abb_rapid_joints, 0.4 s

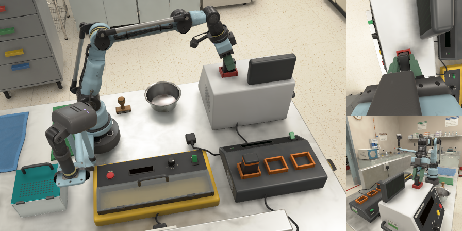R joints -5 21 89 -2 70 5, 511 39 248, 34 0 -94, 1 -100 0, 30. Camera 187 -944 1046, 8 69 -72, 99 -16 -5
MoveAbsJ [-5.0,21.0,88.7,-1.7,70.2,4.7], vmax, fine, tool0;
g_MoveTo 30.2;

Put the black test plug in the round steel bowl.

MoveAbsJ [-5.0,21.4,83.8,-1.6,70.2,4.7], vmax, fine, tool0;
g_MoveTo 0.0;
